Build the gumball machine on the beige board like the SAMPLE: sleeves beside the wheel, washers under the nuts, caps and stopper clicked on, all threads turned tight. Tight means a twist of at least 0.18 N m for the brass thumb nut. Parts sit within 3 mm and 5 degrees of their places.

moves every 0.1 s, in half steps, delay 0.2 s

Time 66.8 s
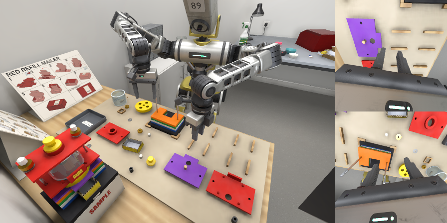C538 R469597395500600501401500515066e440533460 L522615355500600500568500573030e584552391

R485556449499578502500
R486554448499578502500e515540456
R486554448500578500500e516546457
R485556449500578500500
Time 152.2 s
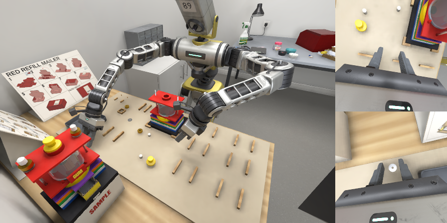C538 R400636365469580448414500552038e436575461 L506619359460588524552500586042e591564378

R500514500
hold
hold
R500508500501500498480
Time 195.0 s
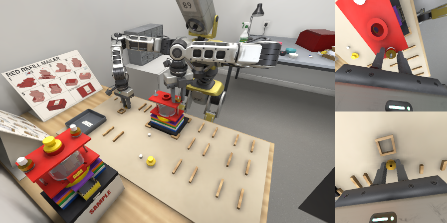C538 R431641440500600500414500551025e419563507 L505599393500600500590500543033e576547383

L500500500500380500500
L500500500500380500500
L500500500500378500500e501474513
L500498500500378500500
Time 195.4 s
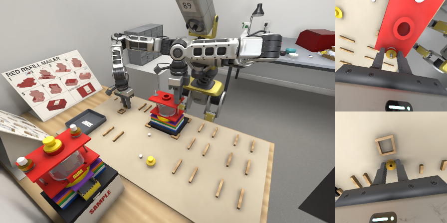C538 R431641440500600500414500551025e419563508 L505599393500600500524500597033e577542385

L499498502500378500500
L500500500500378500500e498472516
L500500500500378500500
L500500500500378500500
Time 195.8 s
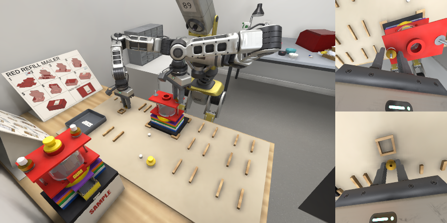C538 R431641440500600500414500551025e419563508 L505599394500600500439500579033e577537388

L500500500500378500500
L500500500500380500500e495468526
L500500500500380500500
L500500500500378500500
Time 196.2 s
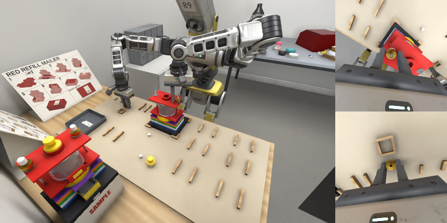C538 R431641440500600500414500551025e419563507 L505599393500600500400500501033e576531392

L500500500500378500500
L500500500500386500483
L500500500500428500500
L500500500500474500500
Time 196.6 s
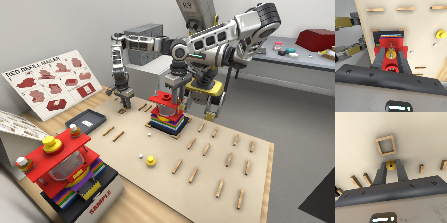C538 R431641440500600500414500551025e419563508 L505599393500600500436500423033e575525398

hold
L500500500500508500500
L500500500500550500500
L500500500500596500490e507522478
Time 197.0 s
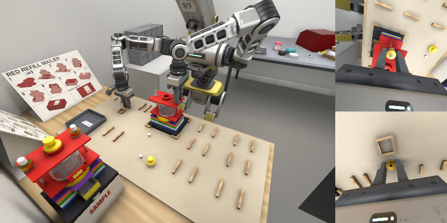C538 R431641440500600500414500551025e419563508 L505599393500600500454500411023e574522400

L500500500500618500500
L500500500500622500500
L500500500500622500500
L500500500500622500500
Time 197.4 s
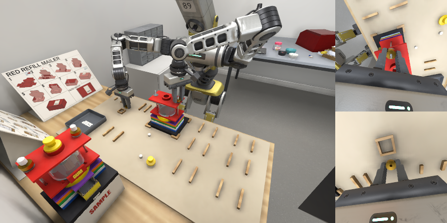C538 R431641440500600500414500551025e419563508 L505599393500600500408500461023e575526396

L500500500500622500500e503526480
L502500501500620500500
L502500501500620500500
L502500501500622500500
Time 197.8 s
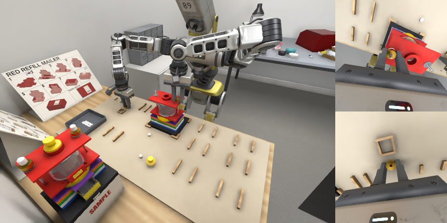C538 R431641440500600500414500551025e419563508 L505599393500600500412500548023e576533391

L502500501500622500500
L502500501500622500500e500520490
L503500500500622500500
L503500500500622500500
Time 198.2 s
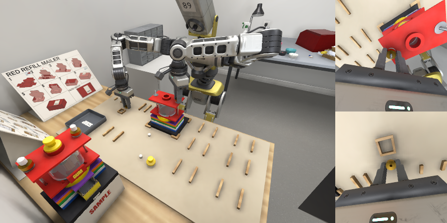C538 R431641440501600500414500551025e419563508 L505599394500600500482500598023e577539387

L501500498500622500500
L501500498499622502500e500520490
L501500498499622502500
L501500498500622500500
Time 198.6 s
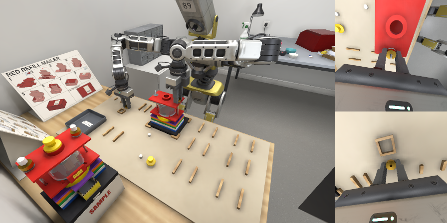C538 R431641440500600500414500551025e419563508 L505599394500600500566500576023e576544385

L501500498500622500500
L501500498500622500500e499516494
L501500498500622500500
L501500498500622500500
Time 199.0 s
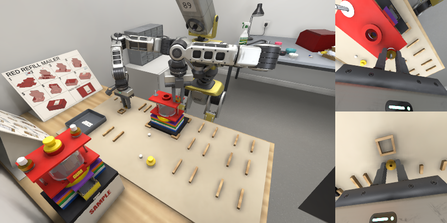C538 R431641440500600500414500551025e419563507 L505599394500600500600500496023e576549383

L500500497500622500500
L500500497500622500500e500512497
L498500499500622500500
L500500500500614500500
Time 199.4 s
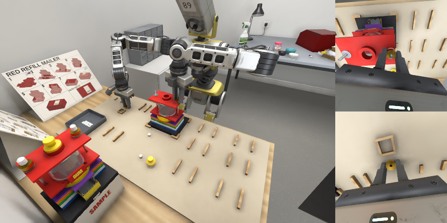C538 R431641440500600500414500551025e419563507 L505599394500600500559500419023e575553381

L500500500500572500500
L500500500500528500500
hold
hold
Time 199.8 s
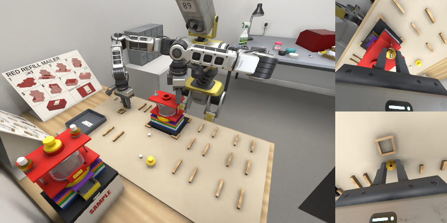C538 R431641440500600500414500551025e419563508 L505599394500600500498500400023e575556381

L500500500500498500513
hold
hold
hold
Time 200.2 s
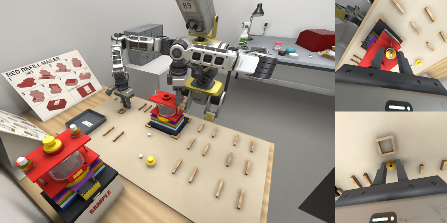C538 R431641440500600500414500551025e419563508 L505599393500600500498500400036e575556381

R500496500500496500500 L500496500
R500478500500478500500 L500474500
R502456497499458502500 L500450497500498500500
R516444489500440500500 L499434487503478500500
R529442481500428500500e506474482 L498434476505456496494
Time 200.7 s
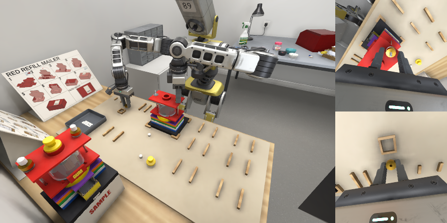C538 R431638440500600500409500542025e419563508 L505596393500600500498500400036e575555381

R539444474500424500500 L496456465506438495500
R543448472500424500500 L496486458508426493500e492486507
R547450470500424500500 L496510455509420494500e496496502
R549450467500424500500 L496520455508420493500
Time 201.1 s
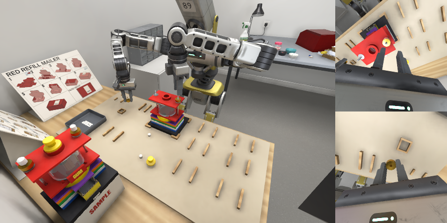C538 R437626436500600500400500491025e420558506 L505584388502600504533503406030e573549383

R551450468500422500500 L495526456508422493500
R551450468501422498500 L495530456508422493500
R549450467501424498500e518474456 L494532454509420494500
R549450467500424500500 L494532454510420497500
